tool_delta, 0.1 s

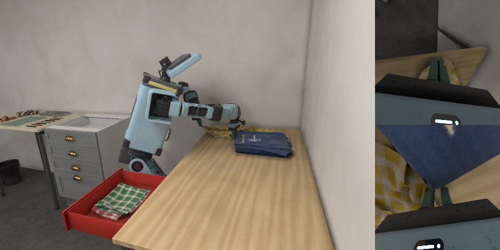R 327 615 1667, 1 100 0, -60 1 -80, 16. L 79 548 1828, 25 94 22, 51 -32 80, 2. Base. Camera 1448, -1 29 96, 100 5 0

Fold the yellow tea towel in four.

R501505502499500500493 L500500500500500500498 B500500500
